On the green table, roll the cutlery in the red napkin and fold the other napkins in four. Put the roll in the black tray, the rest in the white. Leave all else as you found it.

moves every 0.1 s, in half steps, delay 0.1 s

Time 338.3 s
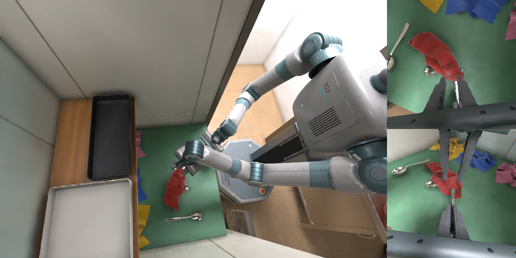C565 R527753314442567454438501579006e614725413 L513744299490599491437501577030e596712290

L508502507
L514506516
L519508521e513508503
L519508521e512508498
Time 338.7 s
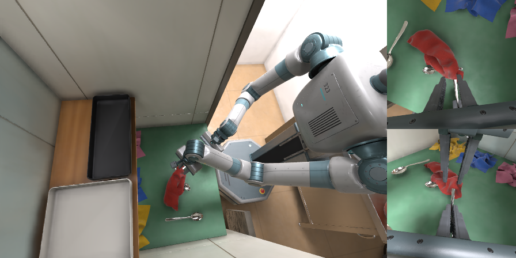C565 R527753314442567454438501579006e614725413 L514745301490599491437501577030e597712291

L518510519e510508490
L515512515e508506490
L513516512e509506492
L509518506
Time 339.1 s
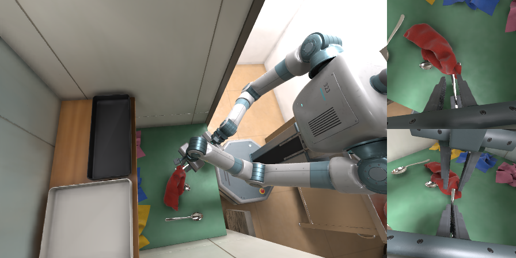C565 R527753314442567454438501579006e614725413 L517747305490599491437501577030e599714290

L507522503
L502522502
L502524500
L502524500
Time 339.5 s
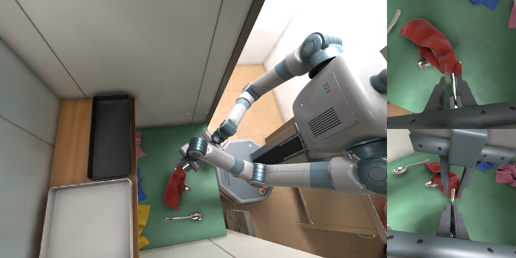C565 R527753314442567454438501579006e614725413 L517752305490599491437501577030e600715289

L502522500
L502518500500500502493
L502514500
L502510500
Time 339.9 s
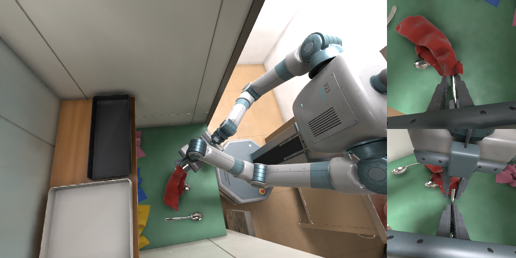C565 R527753314442567454438501579006e614725413 L518756305490599491437501577023e602716289

hold
hold
hold
L502498500500500500491
hold
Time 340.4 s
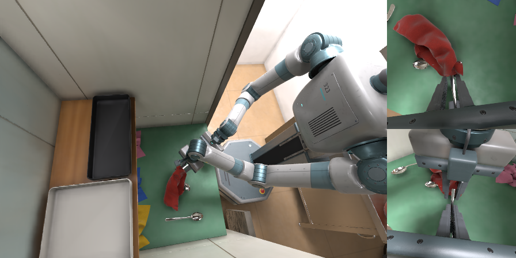C565 R527753314442567454438501579006e614725413 L518757305490599491437501577023e603716289

hold
hold
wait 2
L499498496
L497498495
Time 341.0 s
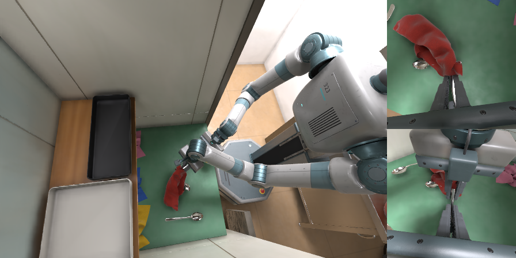C565 R527753314442567454438501578006e614725413 L517757305490599491437501577014e602716289

L494498491
L494498489
L492498489
L492498489
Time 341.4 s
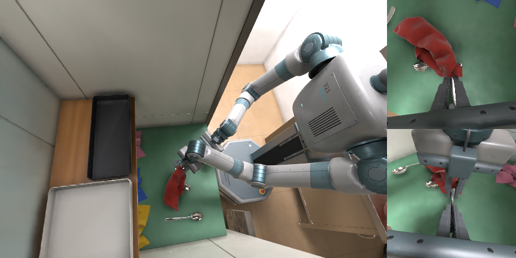C565 R527753314442567453438501578006e614725413 L516757304490599491437501578014e601715289

L492498491
L491498488
R505498503502500500500 L489498486
R507500503 L486498484
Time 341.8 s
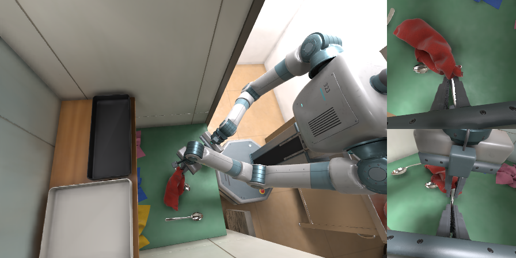C565 R526752313442566453438501578006e614725413 L515757303490599491437501578014e600715288

L485496485
L484496483
L482496481
L482496481
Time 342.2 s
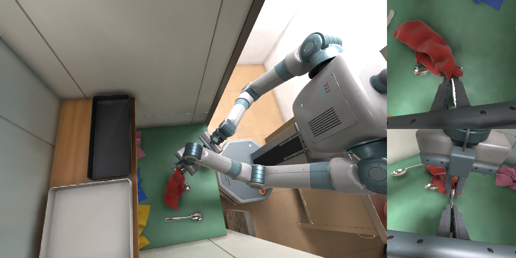C565 R526753313441566453438500578006e613725413 L513757302490599491437501578014e599714287

L487498488
L490498490
L487498486
L486496484
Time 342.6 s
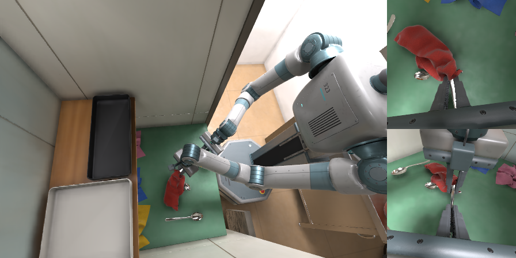C565 R526752313442566453438500578006e614725413 L511757301490599491437501578014e597713287

L486496482
L484496483
L492498489
L492498491
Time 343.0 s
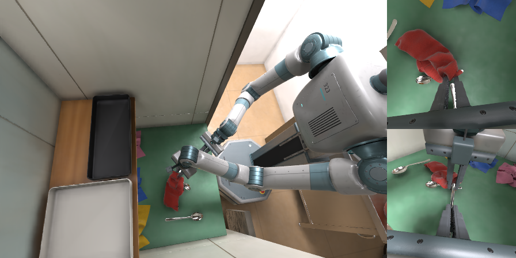C565 R527753314442567454438500578006e614725413 L509757298490599491437501577014e596712285

L492498491
L492500491
L494498493
L497498495
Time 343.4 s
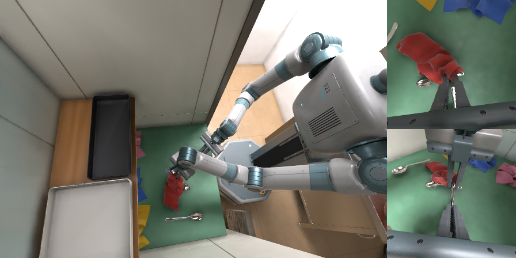C565 R527753314442567454438500578006e614725413 L507757297490599491437501577014e595712285

hold
L502498500
hold
hold
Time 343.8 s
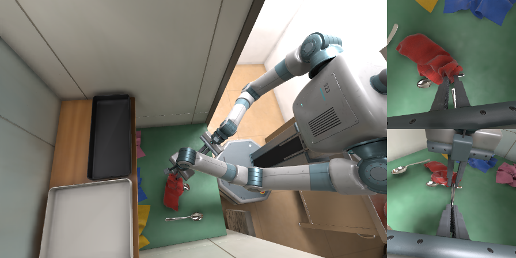C565 R527753314442567454438500578006e614725413 L507757296490599491437501577014e594711284

hold
hold
L502498502
hold
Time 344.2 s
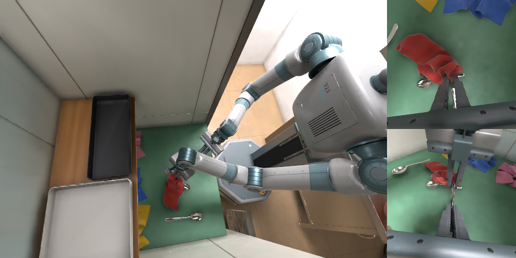C565 R527753314442567454438500578006e614725413 L507757296490599491437501577014e594712284

hold
hold
R503496516502510500500 L504490499498502502505
R505494532502518498500 L506484499495502507509
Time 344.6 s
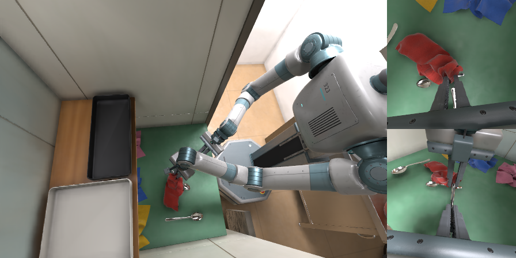C565 R527753314442567454438500579006e614725413 L507757297490599491437501577014e594712285

R504494540502524498500 L508480498494504509500
R503494542504526497500 L510480500494504509503
R494498540503526495500 L510480498494504509500
R486500542503526493500 L509480496494504509503
